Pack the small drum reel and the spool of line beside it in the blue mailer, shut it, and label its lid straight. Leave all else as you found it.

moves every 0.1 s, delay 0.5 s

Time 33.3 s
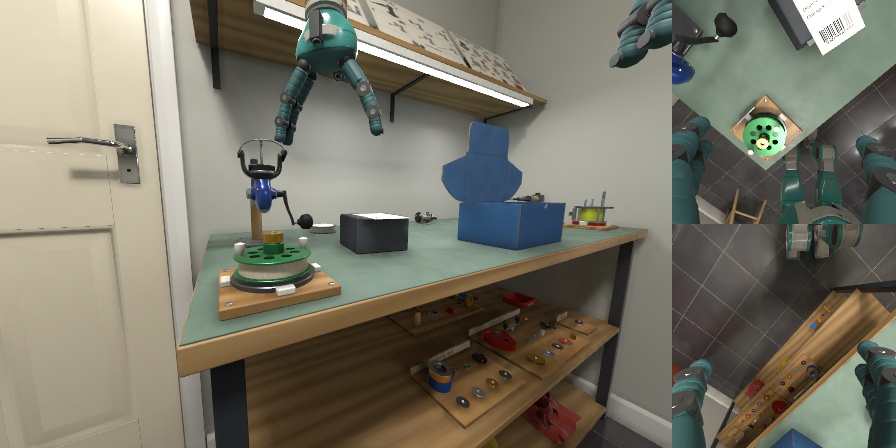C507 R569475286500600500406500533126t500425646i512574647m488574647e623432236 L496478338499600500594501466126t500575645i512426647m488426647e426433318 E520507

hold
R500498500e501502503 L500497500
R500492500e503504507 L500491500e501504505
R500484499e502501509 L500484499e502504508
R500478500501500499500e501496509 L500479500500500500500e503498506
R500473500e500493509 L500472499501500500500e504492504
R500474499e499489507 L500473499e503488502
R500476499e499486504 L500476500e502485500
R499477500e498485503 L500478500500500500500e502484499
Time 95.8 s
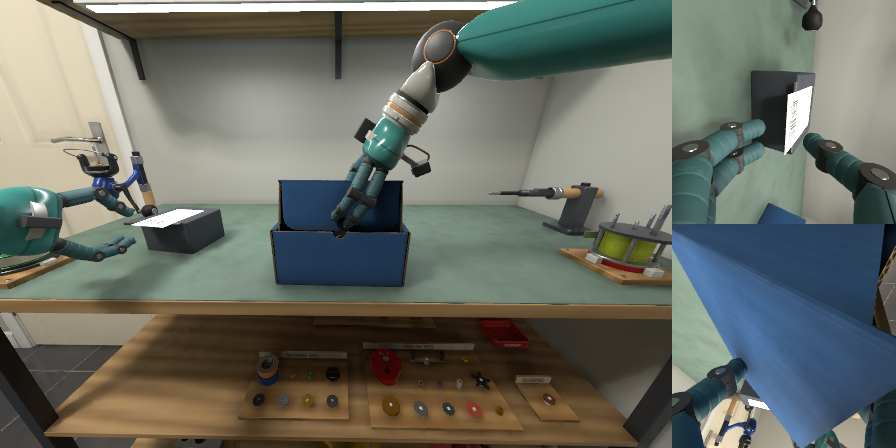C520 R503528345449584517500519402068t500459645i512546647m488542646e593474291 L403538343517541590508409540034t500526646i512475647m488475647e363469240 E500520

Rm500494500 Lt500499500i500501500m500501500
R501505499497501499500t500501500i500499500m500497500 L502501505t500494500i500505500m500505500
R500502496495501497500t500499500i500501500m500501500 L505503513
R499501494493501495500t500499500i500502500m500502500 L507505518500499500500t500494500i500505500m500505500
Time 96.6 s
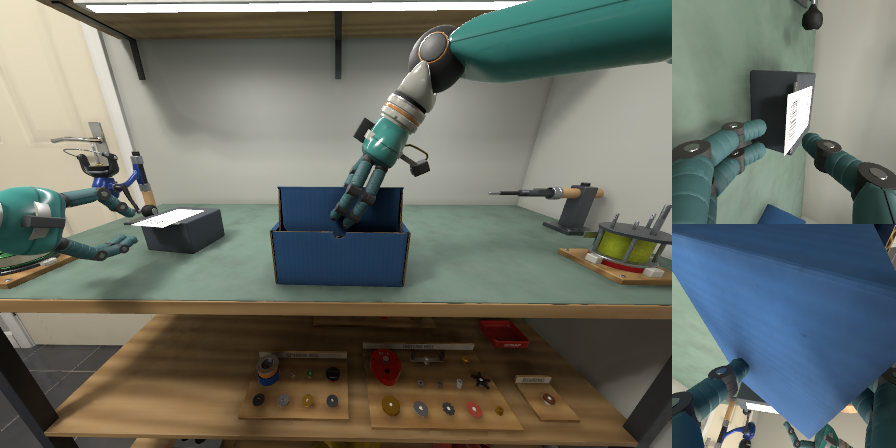C520 R503528344452587511499512401071t500457645i512547647m488544646e591474292 L405539347517541590507409540026t500521646i512479647m488479647e363471241 E500520

R499509495493501496500t500490501i500503500m500506500 Lt500494500i500505500m500505500
R500510497495501497500t500493501i500499500 Lt500495500i500505500m500505500
R500511498496501497500 Lt500494500i500506500m500505500
R500511499 L500500501t500495500i500506500m500505500
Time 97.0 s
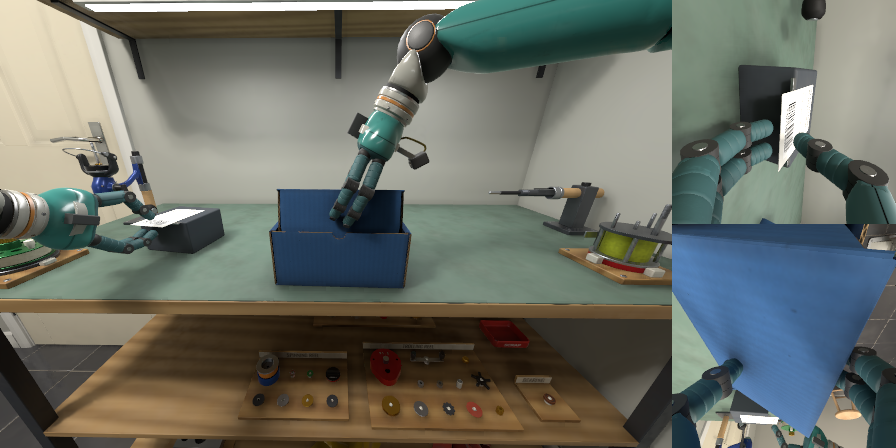C520 R502528341458590504498504400080t500452644i512551647m488547647e587472294 L407540353516541590507409540015t500516646i512483647m488483647e366475248 E500520

R501509500 Li500506500m500505500
R501507500t500501500 Lt500500499i500505500m500506500
Lt500496498i500503498m500502499
Rt500502500 L500501501t500492496i500506497m500503498
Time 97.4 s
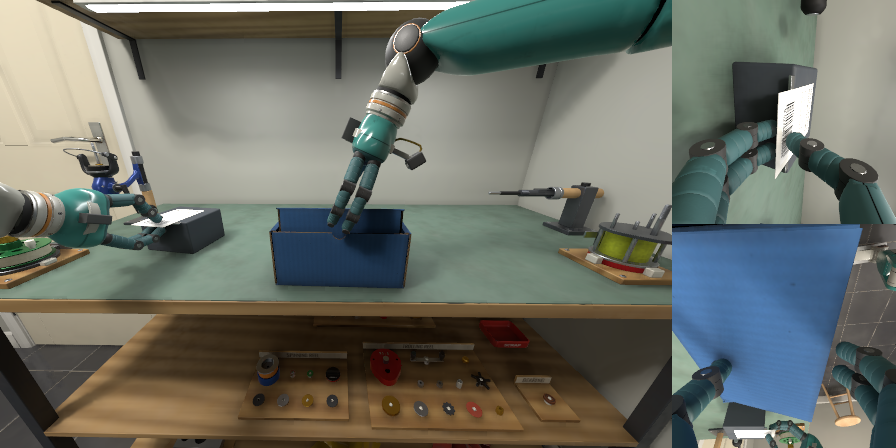C520 R502531339462593499497498400094t500442645i512554647m488553647e584472295 L408541355516541590507409540002t500509646i512490647m488489647e366476249 E500520

Rt500503500 Lt500487494i500507496m500505496
Li500509496
Rt500503501
Rt500504501 Lt500490496
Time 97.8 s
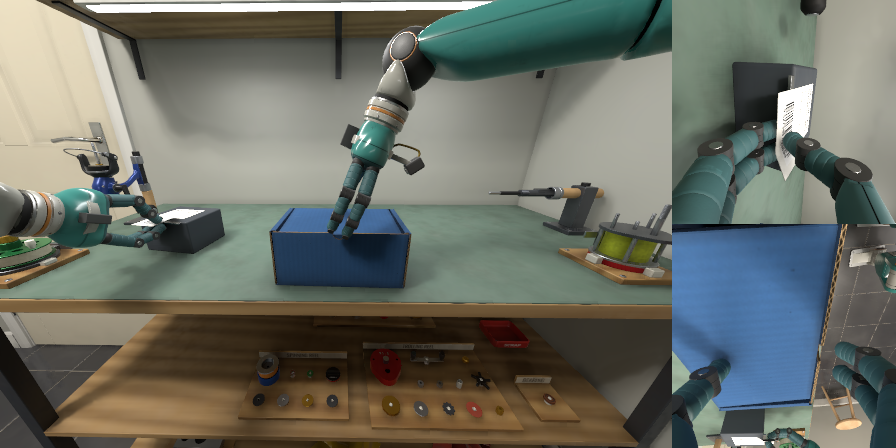C520 R502532339462593499497498400094t500442645i512553647m488553647e584473295 L408541355516541590507409540000t500508646i512492648m488494647e366476249 E500520

Lt500495498i500504498m500502499
Rt500505501 Lt500501500i500499500m500499500
Lt500502500i500498500m500498500
Rt500506501 Lt500503500i500497500m500497500
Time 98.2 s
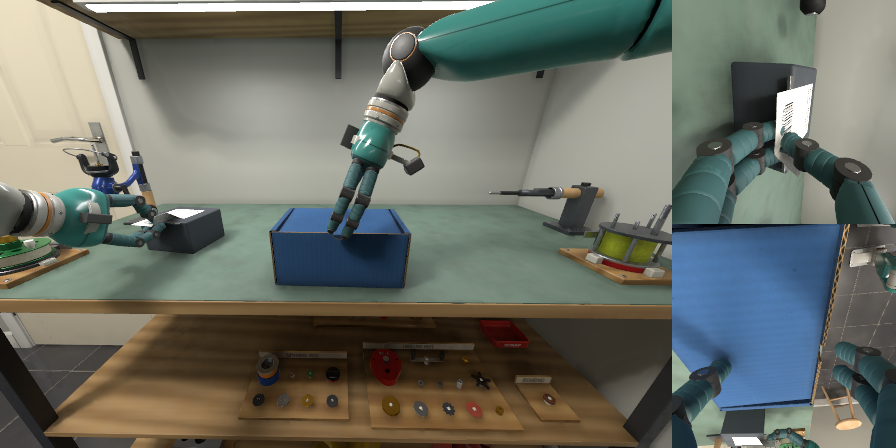C520 R502532339462593500497498400093t500443645i512553647m488553647e584473295 L408540355516540590507409540000t500506645i512492647m488495645e366476249 E500520

Lt500504500i500495500m500496500
Lt500510500i500489500m500490501
Rt500506501 Lt500513500i500485500m500488501
Rt500507500 Lt500509500i500484500m500491501
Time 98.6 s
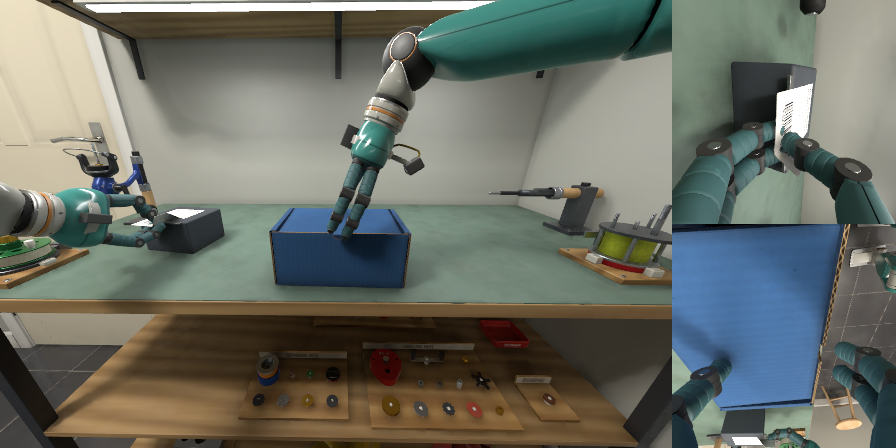C520 R502532340462593500497499400092t500444645i512553647m488553647e584473295 L408541355516540590507409540000t500507645i512492647m488494645e366476249 E500520

Li500484501m500495501
Li500495501
Li500502501
R500504499 Li500505500
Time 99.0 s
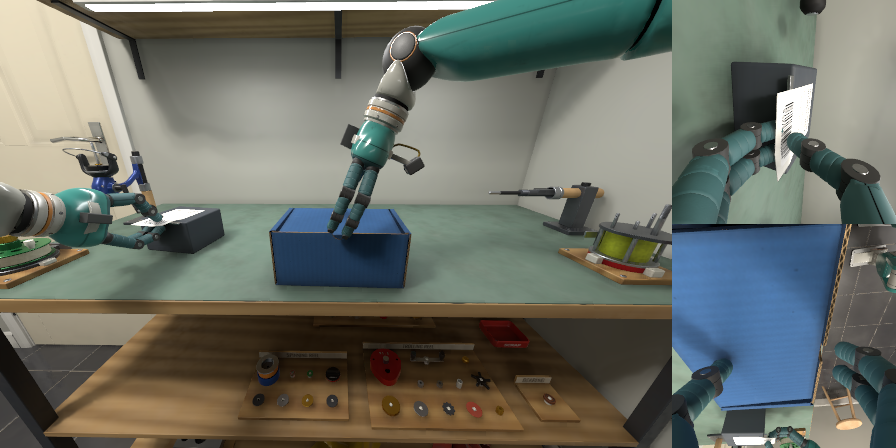C520 R502532340462593500497499400092t500444646i512553647m488553647e584473294 L408540355516540590507409540015t500518645i512487645m488484646e366476249 E500520

Li500504500
hold
Rt500505501 L499500500
L496500500
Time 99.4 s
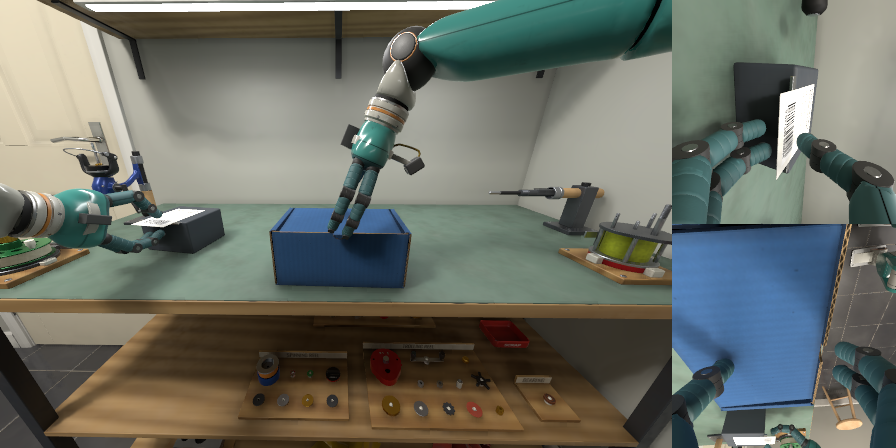C520 R502532340462593500497499400090t500446645i512553647m488553647e584473295 L408541355516541590507409540024t500520645i512477646m488481646e366476249 E500520

L495500501
hold
hold
Lt500499500m500501500
Rt500504501 Lt500495500i500505500m500505500
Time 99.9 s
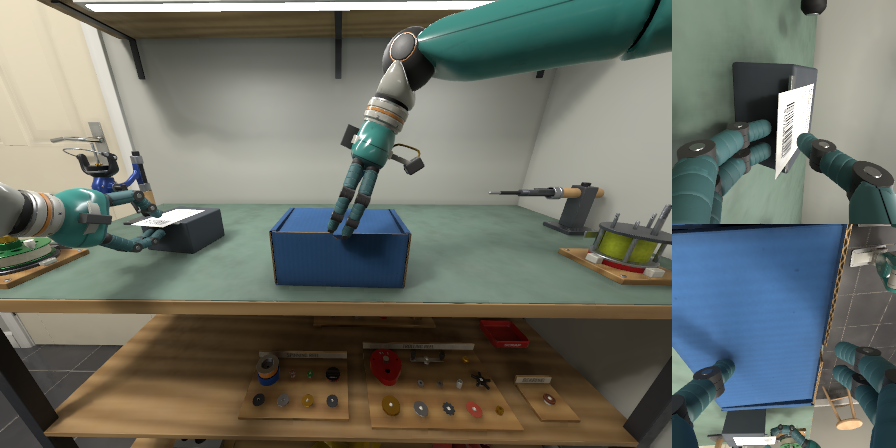C520 R502532340462593500497499400090t500446645i512553647m488553647e584473295 L407541355516541590507409540022t500520645i512481646m488481647e366476248 E500520

hold
L500500500t500495500m500505500
Lt500495500i500505500m500505500
Lt500495500i500505500m500505500
Lt500495500m500505500
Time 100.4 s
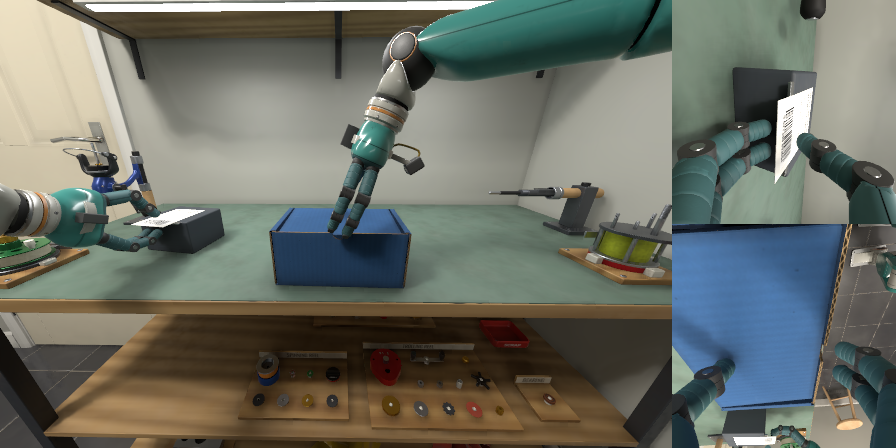C520 R502532340462593500497499400090t500447646i512553647m488553647e584473295 L406541355516541590507409540020t500519645i512481646m488482647e366476248 E500520

Lt500495500i500505500m500505500
Lt500495500i500505500m500505500
Rt500503500 Lt500495500i500505500m500505500
Lt500499500i500505500m500501500
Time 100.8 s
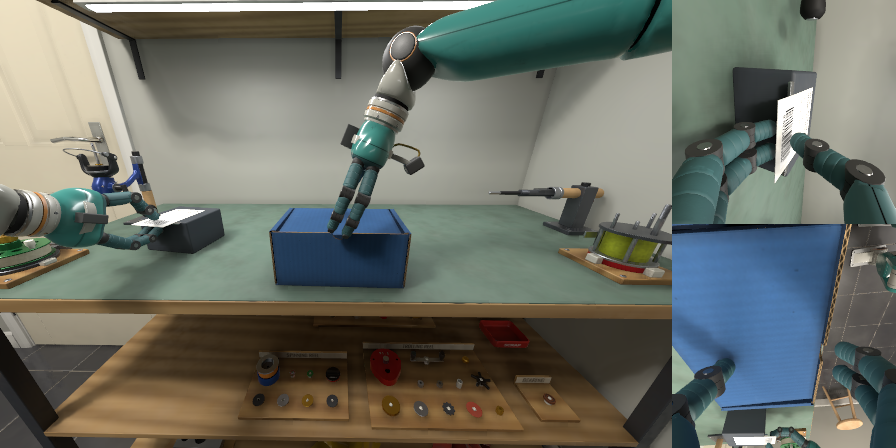C520 R502532340462593500497499400090t500446646i512553647m488553647e584473295 L407541355516541590507409540007t500512645i512488647m488489647e366476248 E500520

Lt500496498i500502499m500503498
Lt500492496i500505497m500506497
Lt500489494i500506496m500509496
hold
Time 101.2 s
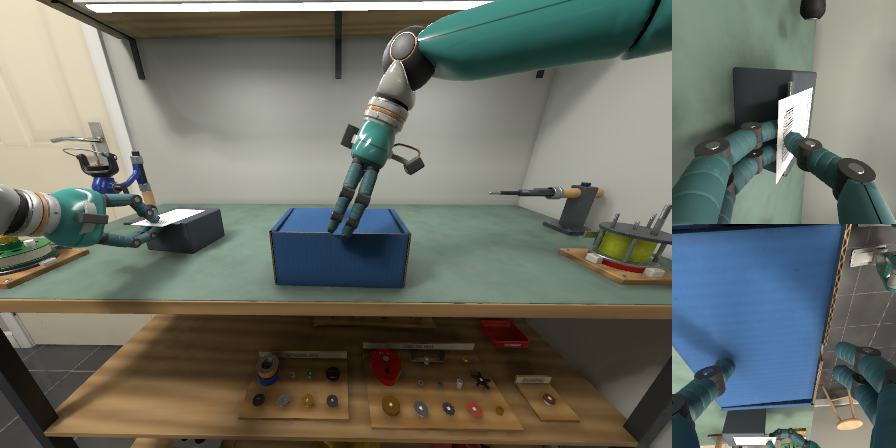C520 R502532340462593500497499400090t500446646i512553647m488553647e584473295 L406541355516541590507409540000t500508646i512492647m488492647e366476248 E500520

Lt500489495i500507497
hold
hold
hold
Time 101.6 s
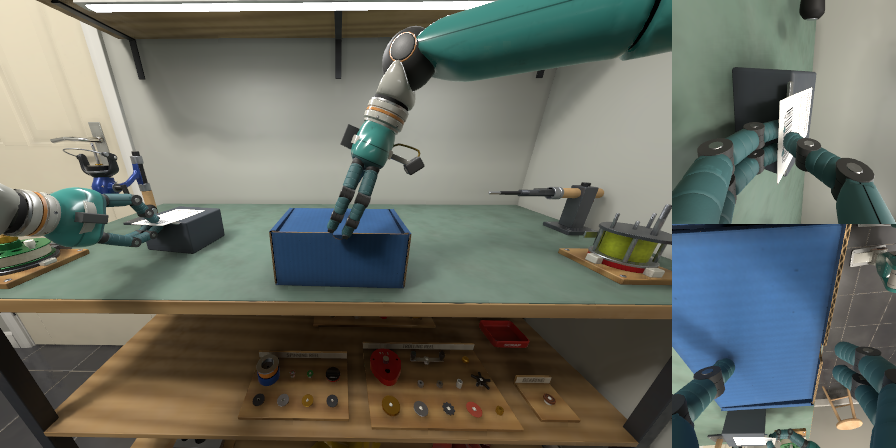C520 R502532340462593500497499400090t500446645i512553647m488553647e584473295 L406540355516541590507409540000t500507645i512493646m488493646e366476248 E500520

hold
Rt500503500
hold
hold
hold
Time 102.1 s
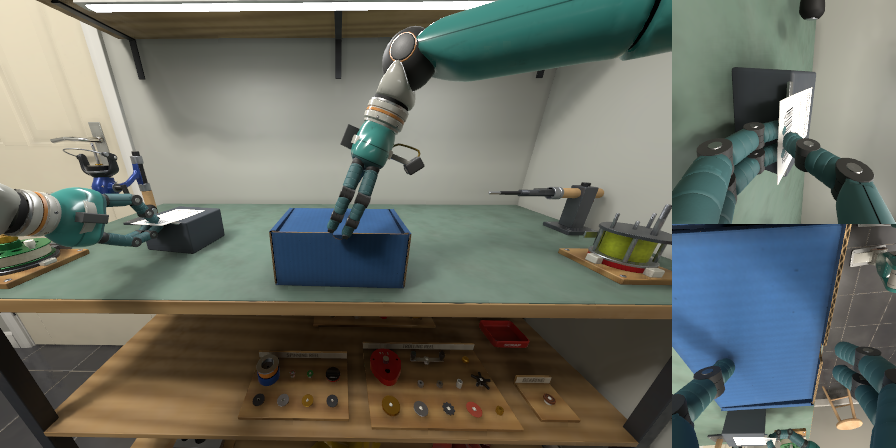C520 R502532340462593500497499400090t500446645i512553647m488553647e584473295 L407540355516541590507409540000t500507645i512493646m488494646e366476248 E500520

R502491499t500507501i500496500m500495500e500492500 L499491494
R505480500498500498500t500513501i500489500m500488500 L498480488
R516477503501500494500t500511500i500489500m500488500 L497475483
R528485504502501489500i500489500m500488500 L497473484
R535491507503501487500i500488500m500488500 L499473486500502500500
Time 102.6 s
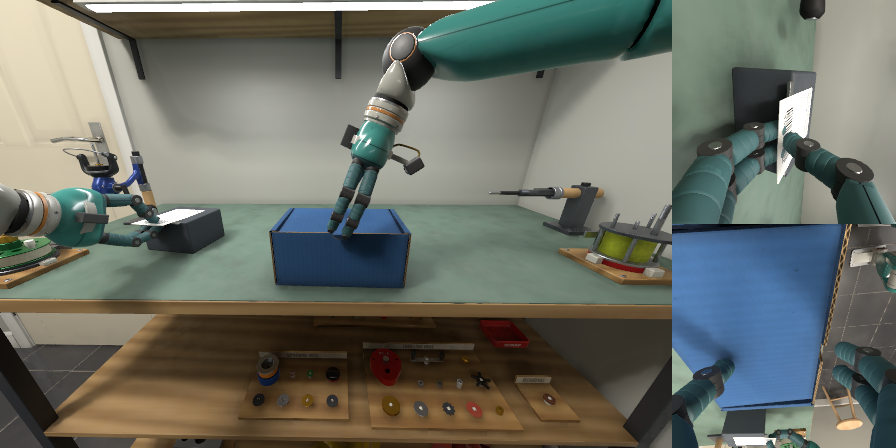C520 R502532340462593500497498400090t500446645i512553647m488553647e584473295 L407540355516541590507409540000t500507645i512493646m488494646e366476248 E500520

R537494508503501486500t500503500i500488500m500488500 L505474488500506500500
R537494508503501486500t500506500i500488500m500488500e507484496 L524478493500514500500
R535494507504501487500t500511500i500488500m500488500e506484496 L542483498500521500500
R530495506503501488500t500512500i500488500m500488500 L551488502500524500500
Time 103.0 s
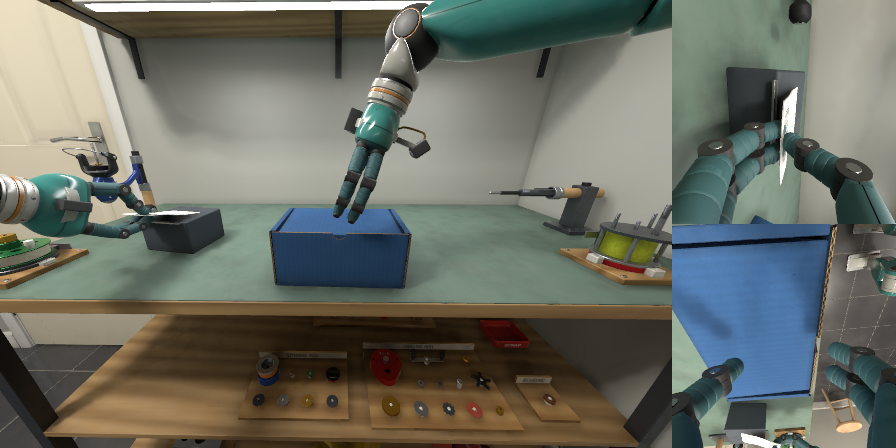C520 R508525340469595500497499400069t500457646i512544647m488543647e585466294 L406532350516541590507409540000t500506645i512493646m488493647e364467242 E500520

R524496505502500490500t500512500i500487500m500488500 L553491504500524500500
R514500503t500512500i500488500m500495500 L554494504500524500500
R504499501501500499500t500512500i500494500m500495500 L554493504500525500500
R500500500t500501499i500498499 L554494503500525501500
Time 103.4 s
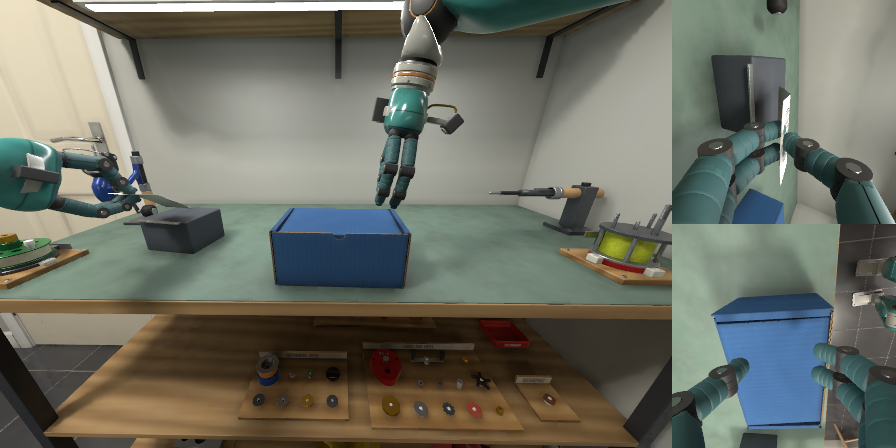C520 R524522344489599505496505400052t500462646i512531647m488530647e589459292 L413522345530541586513409539000t500506645i512493646m488493647e363461239 E500520

Rt500504498i500495498m500493498 L554493503500525501500
Rt500501500i500499500m500499500 L555493504499525500500
Rt500507499i500496499m500497499 L555494503499525500500
Rt500509498i500495499m500496499 L555495503500525500500
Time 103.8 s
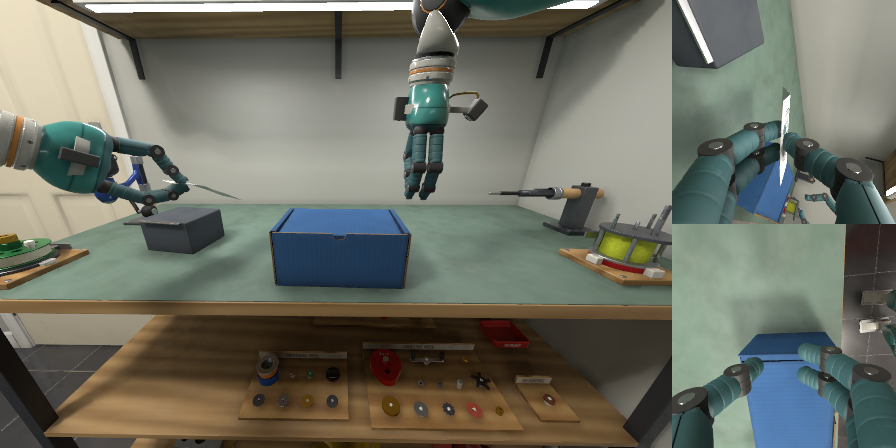C520 R533520346500600509496509400022t500478646i512516647m488518647e590458291 L440517346562541567528409530000t500506645i512493646m488493647e367465249 E500520

Rt500501501i500500501m500500501 L555495503500525500500
Rt500499500i500499500m500499500 L555498502500525500500
Rt500502499i500498499m500497499 L552502502500523500500
Rt500500501i500502500m500501500 L536511502500516500500
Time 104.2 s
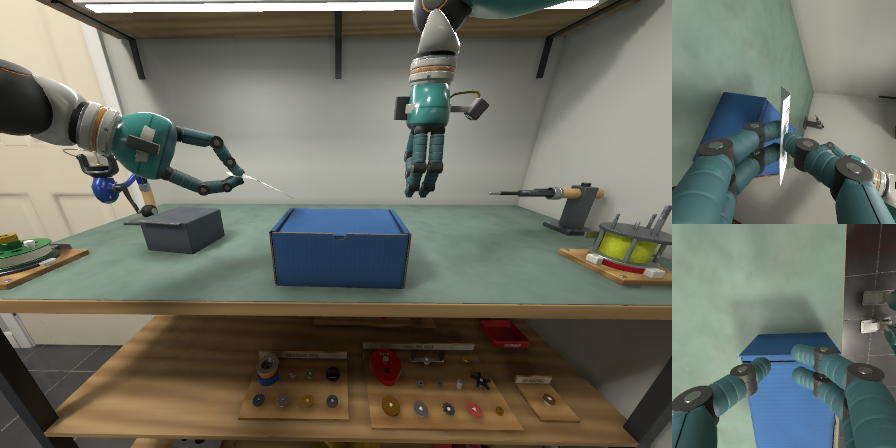C520 R533520346500600509496509400016t500481645i512514646m488515646e590458291 L465514347583542538538409518000t500506645i512493646m488493647e376470265 E500520

L517518501500509501500
L505513500500504500500
L500505499500501500500
L499501500
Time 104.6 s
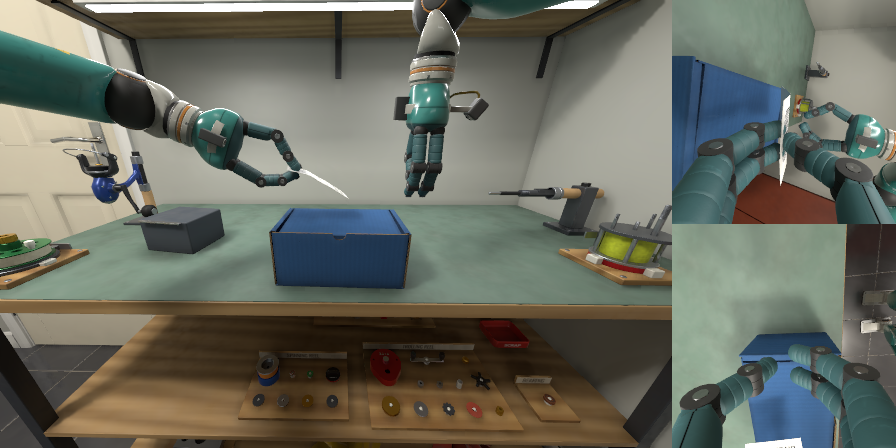C520 R533520346500600509496509400012t500484645i512512646m488513646e590458291 L486513348591541509541409504000t500506645i512493646m488493647e395477283 E500520

L500500500
hold
hold
R490503502499500500500 L502502496500499502500
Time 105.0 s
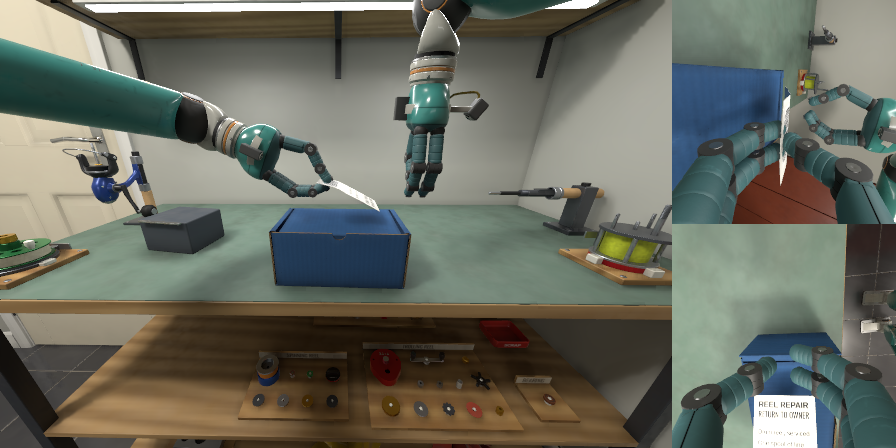C520 R533520346500600509496509400012t500485646i512514646m488514646e590458291 L494518348591542497542409499000t500506645i512493646m488493647e402481287 E500520

R479507504498500500500 L504505493500498505500
R474509505497500500500 L501508495500499509500e499484502
R474509505497500500500 L498510499501500512500
R473508505497500500500 L497511500501500514500
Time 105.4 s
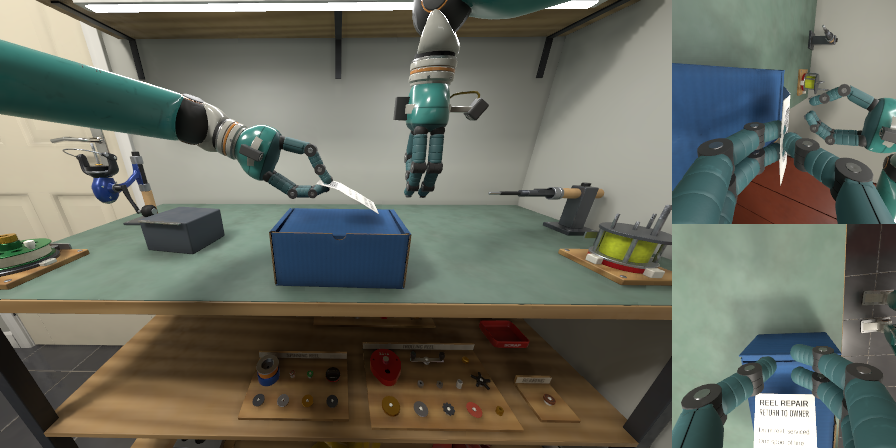C520 R533520346500600509496509400013t500484646i512514646m488514646e590458291 L494519348591542497542409499000t500506645i512493646m488493647e402481287 E500520

R473507505498500500500e470503507 L497511500500500514500t500491496m500509496
R474509504498500500500 L496511500500500513500
R477510504498500500500 L496510500501500512500
R485512503 L498506500501500508500
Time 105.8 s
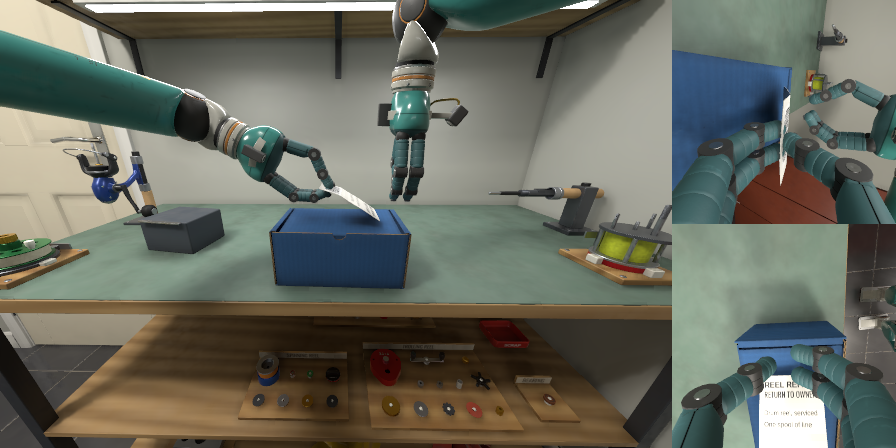C520 R523524347500600504496504400013t500484646i512514646m488514646e579460295 L494522346585553499553415499000t500506645i512493646m488493647e401475288 E500520

R493513502
R498513501500500500500
R500510500
R500507500
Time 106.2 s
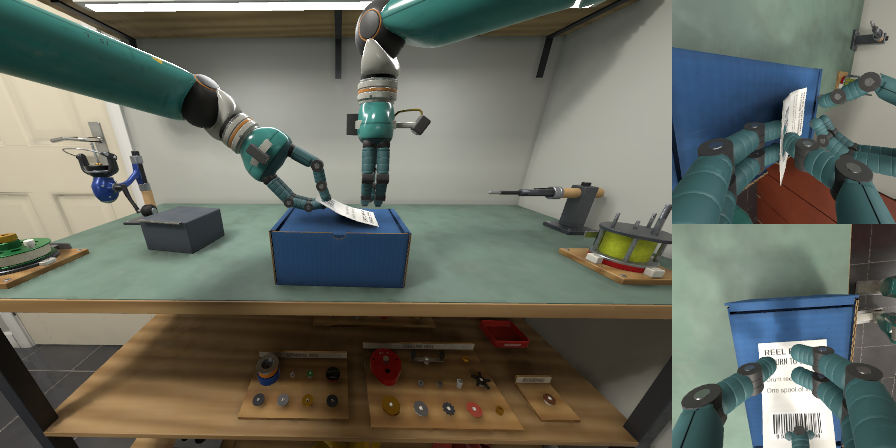C520 R511528349500600501496501400013t500484646i512514646m488514646e566463298 L492527346573569499569427498000t500506645i512493646m488494647e405468289 E500520

Rm500501501
L500500501
hold
Lt500493497i500505498m500507497
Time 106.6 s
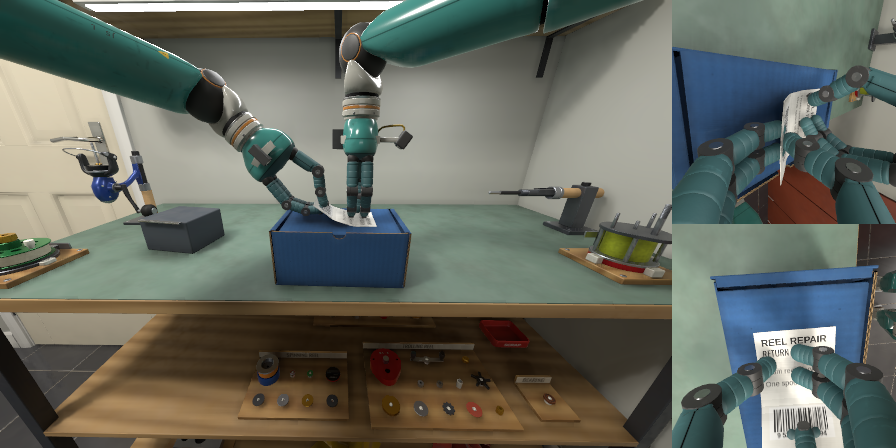C520 R509532350500600500496500400012t500485645i512514646m488514646e564466298 L492528346571571500571429498000t500506645i512494646m488493647e405467290 E500520

Rt500499501 L499499501t500498499i500502499m500502499
Rm500501502 Lt500501500i500499500m500499500
Rt500498501 L498499501t500502500i500498500m500498500
Lt500503500i500496500m500497500
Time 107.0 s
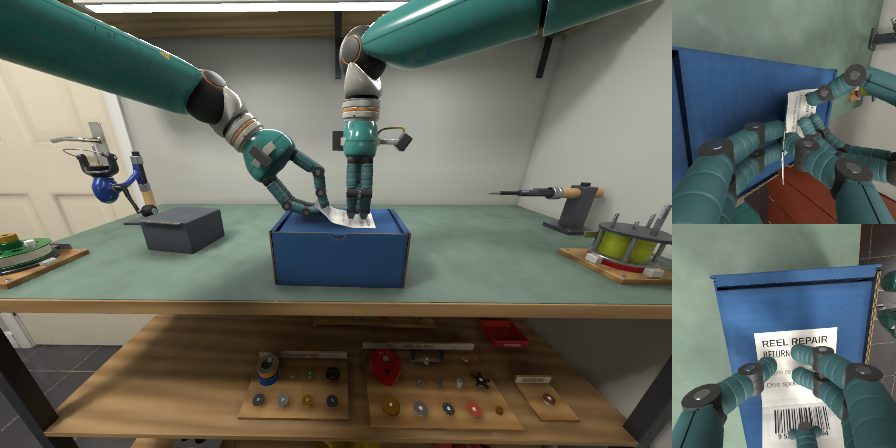C520 R509532350500600501496501400012t500485645i512514646m488514646e564466299 L492528346571571499571429498000t500506645i512494646m488493647e405468290 E500520

Lt500504500i500495500m500496500
L497500501t500507500i500493499m500494499
L496499501i500493499
L494499501m500497499
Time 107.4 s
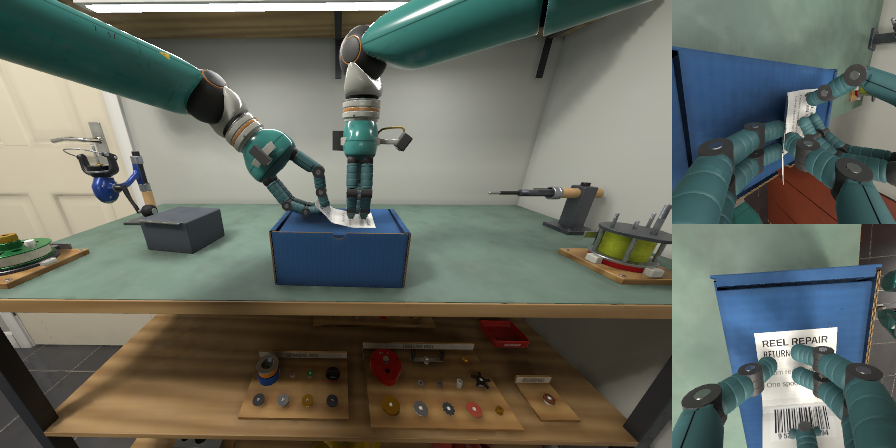C520 R509532350500600501496501400012t500485645i512514646m488514646e564466299 L492528346571571499571429498000t500508645i512493646m488492647e405468290 E500520

L491499501i500496499
L489499501
R503507500499500499500t500498501 L488498501
R503506499t500497501m500502501 L487498502m500501499
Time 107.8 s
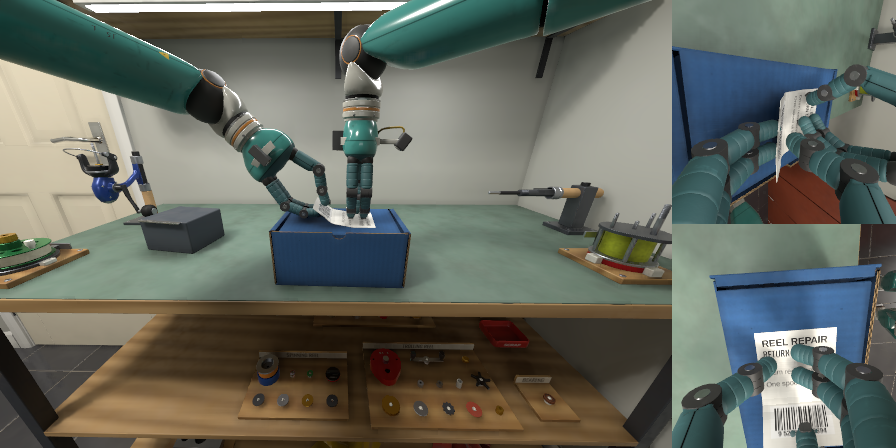C520 R509532350499600501496501400012t500485645i512514646m488514646e564466299 L491528346571571499571429498009t500513645i512487647m488486647e405468290 E500520

R503506499m500502501 L485498502i500499500m500502499
L484498502
Rt500496502 L485498502i500502500m500502500
Rt500495502 L489500501
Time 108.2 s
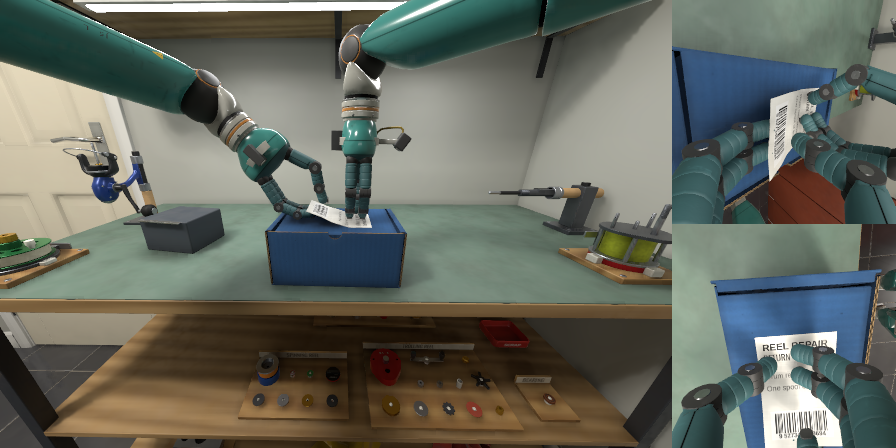C520 R509532350499600501496501400011t500486645i512514646m488514647e564466298 L489527346571570499570429498015t500515645i512484646m488483647e403468289 E500520

Rm500502500 L494500501
hold
Rm500503500
Rt500494502m500502500
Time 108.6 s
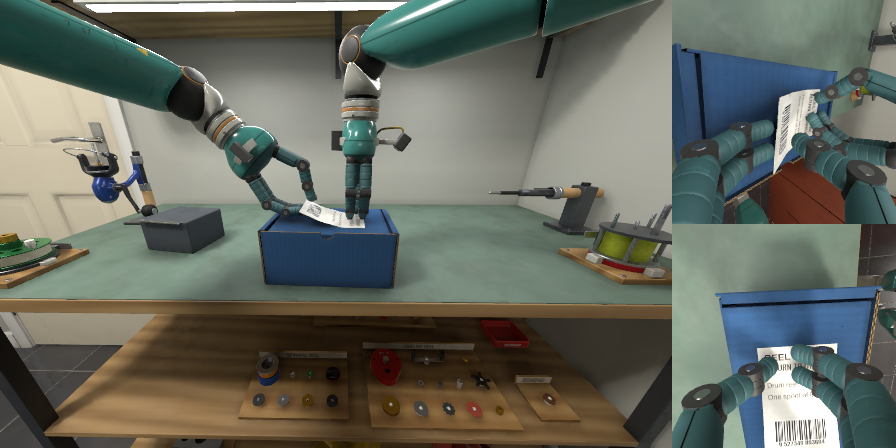C520 R509532350499600500496500400011t500486645i512514646m488514647e564466299 L483526346571571499571429498015t500515645i512483646m488485646e400467287 E500520

hold
Rt500494503m500499500
Rt500494503 L501501501
Rt500493503 L501501502
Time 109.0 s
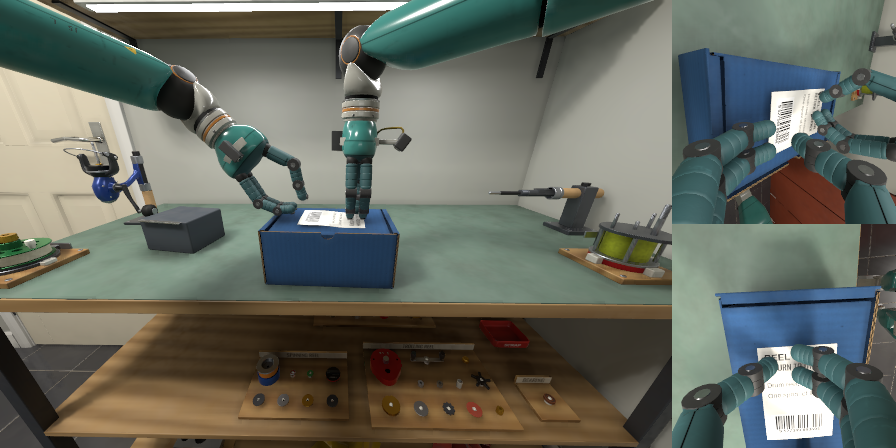C520 R509532350499600501496500400012t500486645i512514646m488515647e564466299 L481526346571571499571429498013t500515645i512485646m488486646e399467287 E500520

hold
hold
hold
R503505500t500492503 L488501502
R503503500 L474502504
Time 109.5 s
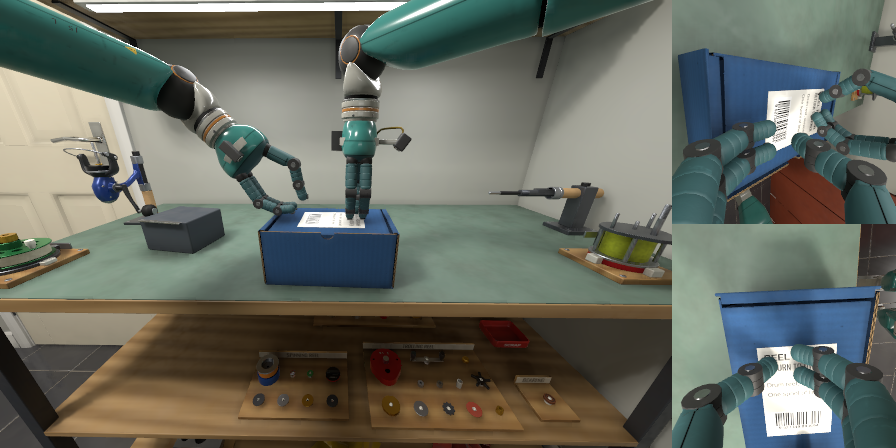C520 R509532350499600501496501400012t500486645i512514646m488515647e564466299 L481526346571571500571429498013t500515645i512485646m488486646e399468287 E500520

R503503501 L464502506e488501492
L462504507e489501492
L467514506
L477526504499500500500
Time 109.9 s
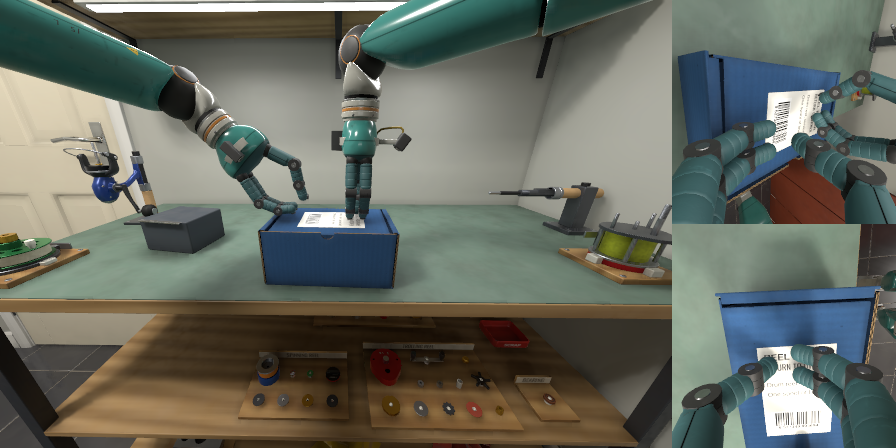C520 R509532350499600500497500400013t500485645i512514646m488515647e564466299 L477527347571571500571429498013t500515645i512485646m488486646e398468286 E500520

Rt500495501 L490530503
R500504500 L501531501
R490504500 L507522501
R478504501t500496501 L508510500
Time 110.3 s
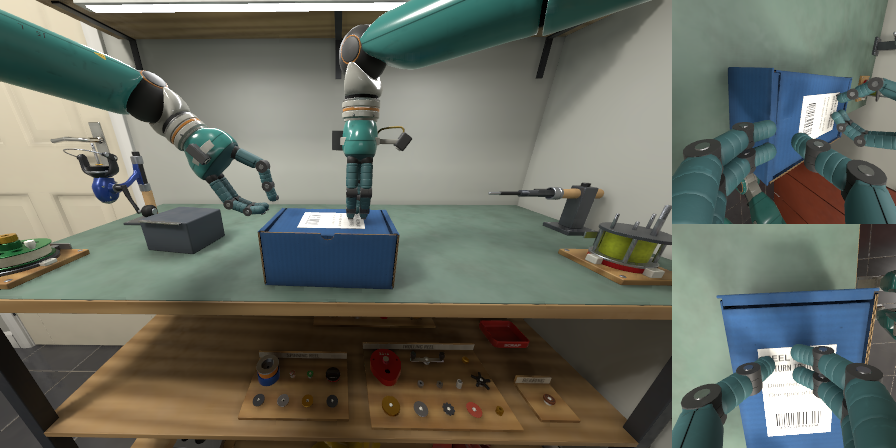C520 R509532350500600500496500400015t500483646i512514646m488515647e564466298 L464530349571571500571429498013t500515645i512485646m488486646e394470283 E500520

R471504501 L504502500
R469504501t500498501 L501501500
R469503501
R471502499t500499501
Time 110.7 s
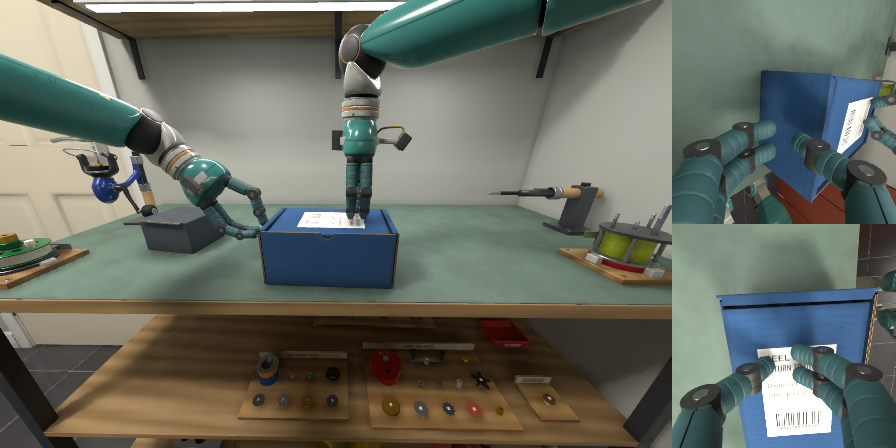C520 R508532350500600500496500400015t500482646i512514646m488515647e562466299 L462541350571570499570429499013t500515645i512485646m488486646e395477284 E500520

R482496495500499500500t500500501e485495498
R497490491
R523490489t500502500
R542497486t500503499
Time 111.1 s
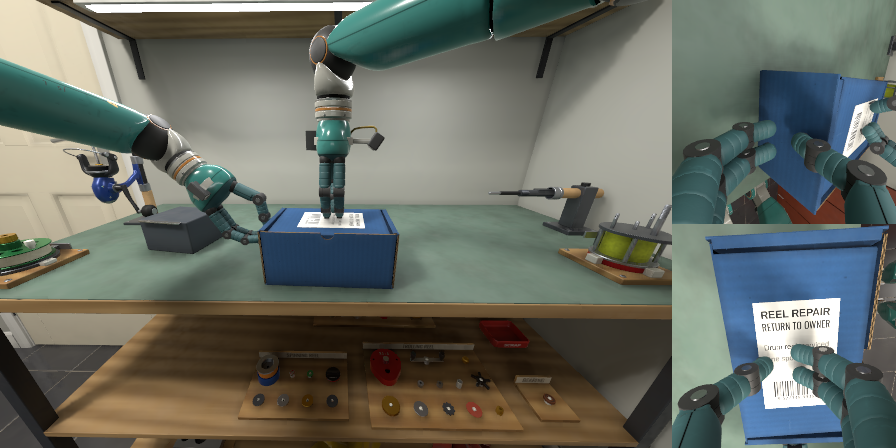C520 R495532350500600500496500400016t500482646i512514646m488515647e548467298 L464542350571570499570429498013t500515645i512485646m488486646e396477284 E500520

R540506488
R526512493t500502499
R506511498499500500500
R491506500e490501501
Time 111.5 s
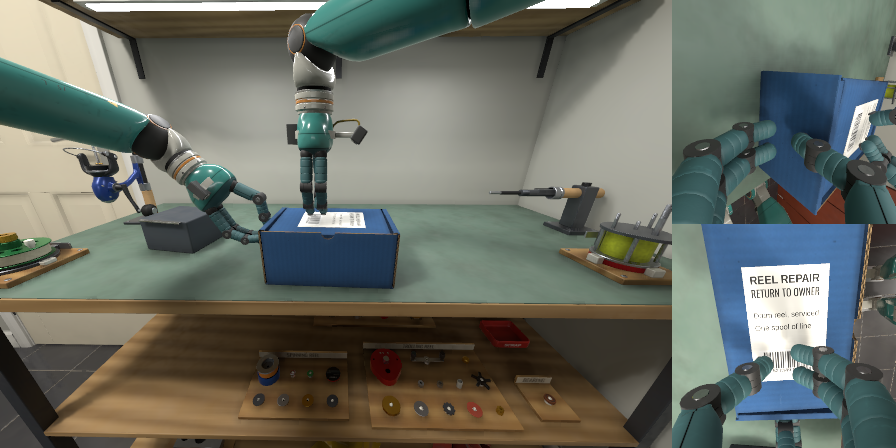C520 R497528346500600501497501400016t500482647i512514646m488515647e552464298 L464542350571570499570429498013t500515645i512485646m488486646e396477284 E500520

R479503500e478499501
R472503501
R469503501
R470501501t500498501
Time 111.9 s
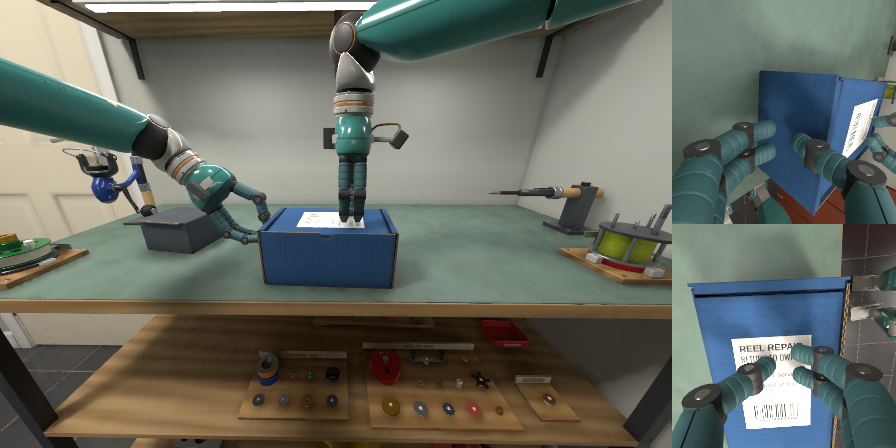C520 R506532344500600501497501400013t500485646i512514646m488515647e566466298 L464542350571570499570429499013t500515645i512485646m488486646e396477284 E500520

R476495501
R487486501t500497501
R509475503t500499500
R528470505
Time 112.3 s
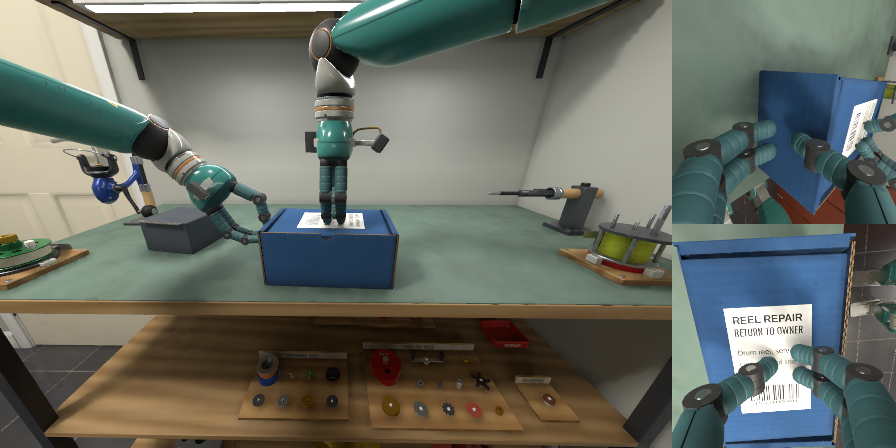C520 R496532344500600500496500400011t500486645i512514646m488515647e555466298 L464542349571570499570429499013t500515645i512485646m488486646e396477284 E500520

R533472506t500501500
R527479504e522485499
R515489502
hold
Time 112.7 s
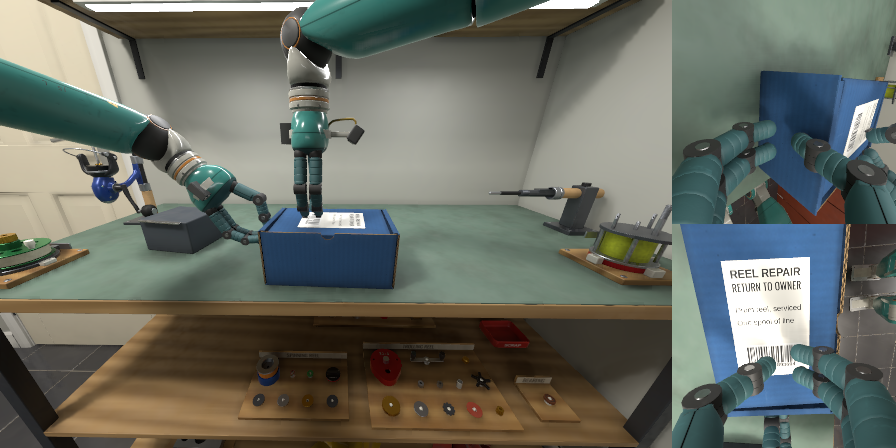C520 R494525345500600500497500400014t500484646i512514646m488515647e550464298 L464542350571570499570429498013t500515645i512485646m488486646e396477284 E500520

hold
hold
hold
hold
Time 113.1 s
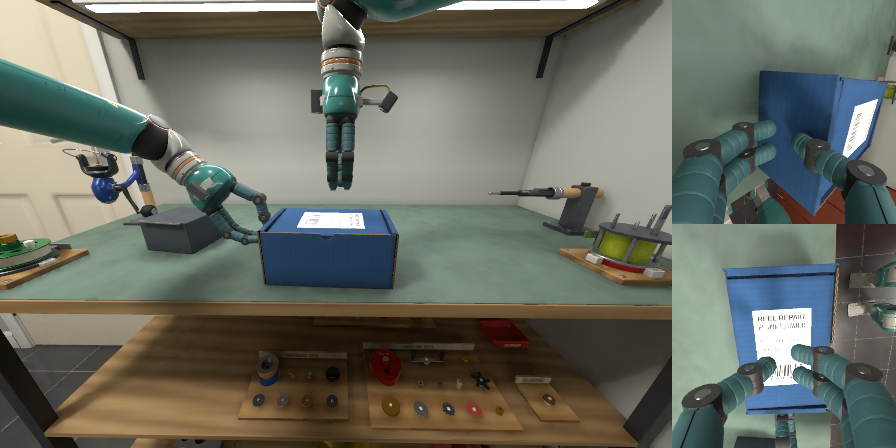C520 R503517347500600500497500400013t500484646i512514646m488515647e560458298 L464542350571570499570429498013t500515645i512485646m488486646e396477284 E500520

hold
L499500500
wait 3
R504486498501500501500t500492500i500508501m500507500 L486494500t500510500i500491500m500491500
R510473494502501503500t500483500i500517501m500516500 L472487500t500518500i500483500m500482500
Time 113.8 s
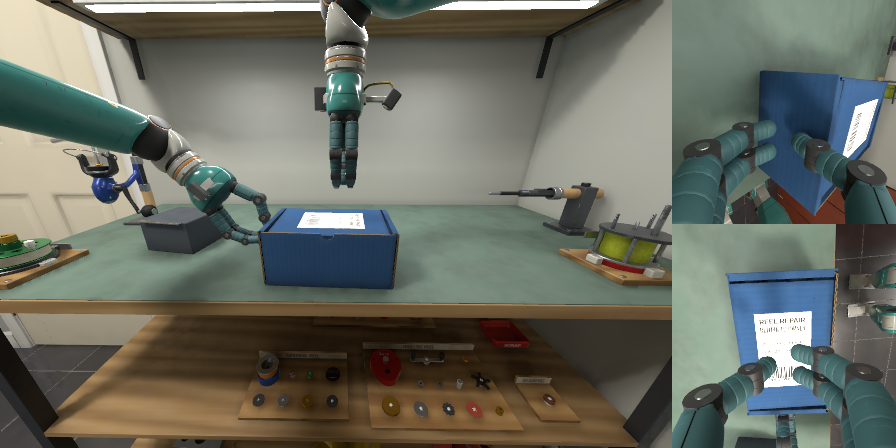C520 R503517347500600500497500400013t500485646i512514646m488515647e560458298 L464542349571570499570429499013t500515645i512485646m488486646e396477284 E500520

R521478488505503506500t500482500i500518501m500517500 L471478496t500518500i500483500m500482500
R531492481508504509500i500513500 L478473492
R536497479508504511500 L482469491t500505500m500494500
R534497480508504511500e561498477 L485469490e486479488
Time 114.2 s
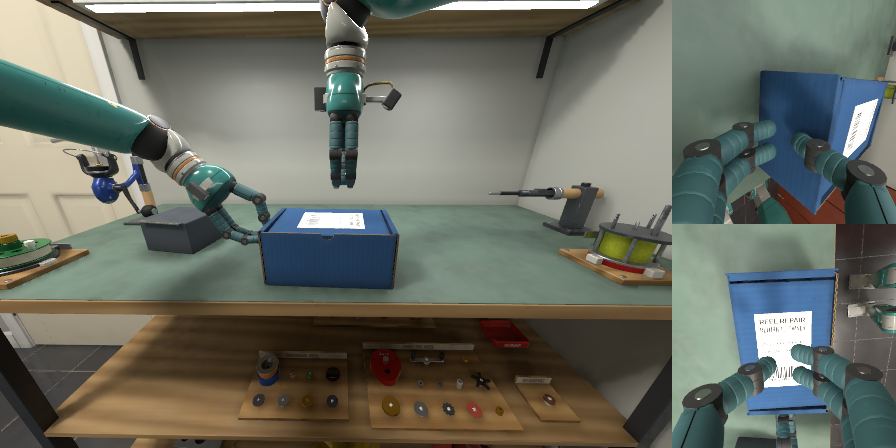C520 R504513346499600501496501400019t500481646i512517647m488517647e561457297 L459540349571571499571429499020t500519645i512482646m488483646e395477283 E500520

R526498483506504508500 L488474491
R513499490503502504500 L494486495
hold
R500501501
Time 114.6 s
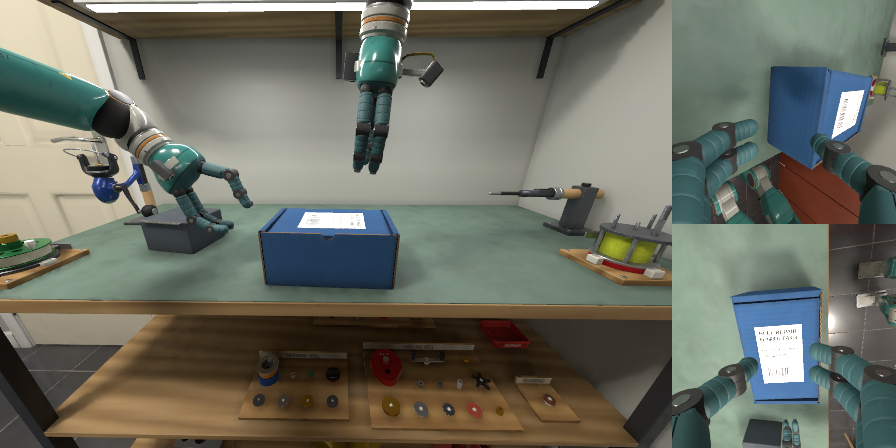C520 R517508339485598513489512401049t500466646i512532647m488532647e585454292 L449528346571571500571429499050t500534645i512467646m488467646e387470278 E500520

L500500501
hold
hold
hold
